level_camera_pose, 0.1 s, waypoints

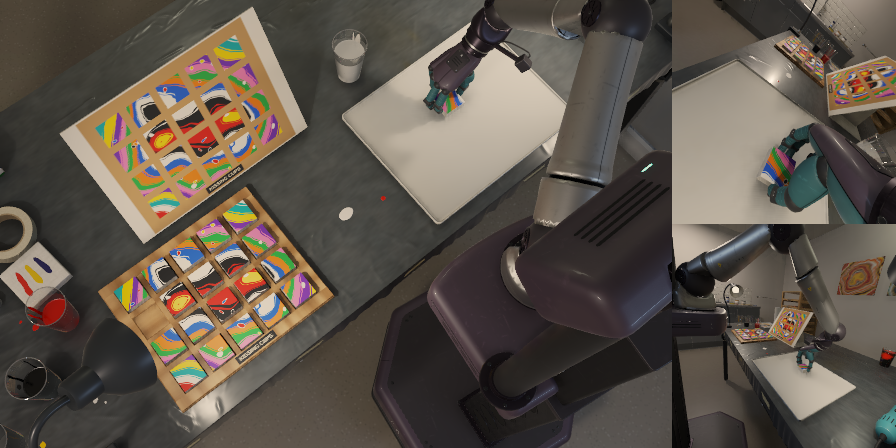R 236 1420 789, 0 100 -1, -81 0 -59, 45, tips 15 16 124, 24 76 126, 6 77 126, -10 40 61, -21 40 55. Base. Camera 1448, 0 94 34, 100 0 0
R559855447500600499419500441045t500500500i500500500m500500500r500500500l500500500 B500500500

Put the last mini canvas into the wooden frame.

R558848446500600500419500442031t501515498i499492499m500492499r500500497l500500498
